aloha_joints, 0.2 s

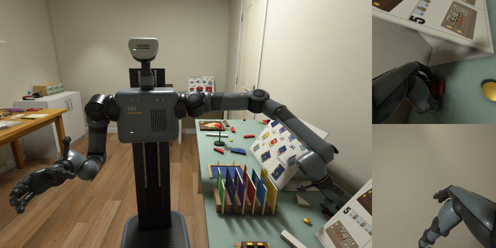R joints -18 13 -9 132 -32 -21 138, 533 -248 229, 81 56 17, 58 -82 -5, 96, tips 17 -13 122, 29 106 123, 6 107 125, -18 107 121. L joints 51 93 -78 70 -112 37 -138, 530 658 1, -10 24 -97, -81 -58 -5, 9, tips 17 -28 107, 26 -64 108, 6 -44 75, -13 -40 66. Torso joints 560. Base. Camera 1022 37 538, -94 14 -31, 15 99 1
[0.883, 1.629, -1.365, 1.214, -1.961, 0.647, -2.400, 0.10, 0.017, -0.028, 0.107, 0.026, -0.064, 0.108, 0.006, -0.044, 0.075, -0.013, -0.040, 0.066, -0.313, 0.230, -0.157, 2.298, -0.559, -0.363, 2.413, 1.00, 0.017, -0.013, 0.122, 0.029, 0.106, 0.123, 0.006, 0.107, 0.125, -0.018, 0.107, 0.121, 0.560, 0.000, 0.000, 0.000]

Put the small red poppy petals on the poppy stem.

[0.882, 1.628, -1.366, 1.213, -1.960, 0.647, -2.401, 0.07, 0.017, -0.029, 0.107, 0.026, -0.060, 0.108, 0.006, -0.044, 0.074, -0.013, -0.040, 0.066, -0.313, 0.230, -0.157, 2.298, -0.559, -0.364, 2.413, 1.00, 0.017, -0.013, 0.122, 0.029, 0.106, 0.124, 0.006, 0.107, 0.125, -0.018, 0.107, 0.121, 0.560, 0.000, 0.000, 0.000]
